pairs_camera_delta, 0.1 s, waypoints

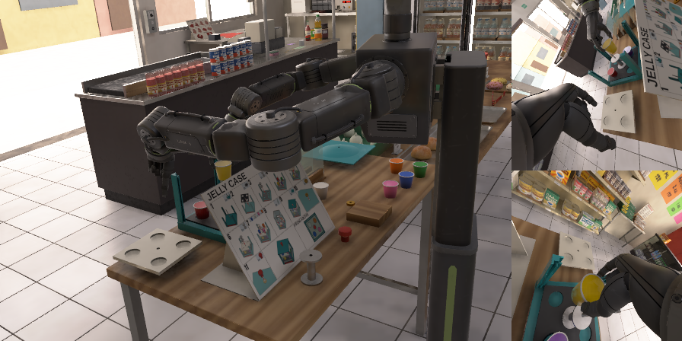R -99 -20 1507, 8 92 38, -94 20 -28, 30, tips 13 10 104, 13 68 105, 5 38 53, -8 35 47, -18 35 42. L -218 37 1214, -9 93 36, 8 36 -93, 43, tips 13 -1 105, 13 -77 106, 5 -37 62, -9 -34 56, -18 -32 50. Base. Camera 763, -8 -93 -37

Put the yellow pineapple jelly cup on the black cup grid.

R: position x=+5 y=+122 z=+31 rotation rx=-1.0 ry=-12.8 rz=-5.1 grip=-14 thumb thumb_x=+0 thumb_y=+9 thumb_z=-1 index index_x=+1 index_y=-9 index_z=-1 middle middle_x=+0 middle_y=+0 middle_z=+0 ring ring_x=+0 ring_y=+0 ring_z=+0 little little_x=+1 little_y=-1 little_z=+1 | L: position x=+0 y=+0 z=+0 rotation rx=-0.3 ry=+0.1 rz=-0.2 grip=+1 thumb thumb_x=+0 thumb_y=+0 thumb_z=+0 index index_x=+0 index_y=+0 index_z=+0 middle middle_x=+0 middle_y=+1 middle_z=+0 ring ring_x=+0 ring_y=+0 ring_z=+0 little little_x=+0 little_y=+0 little_z=+0 | base forward=+0 left=+0 turn_left=+0.0
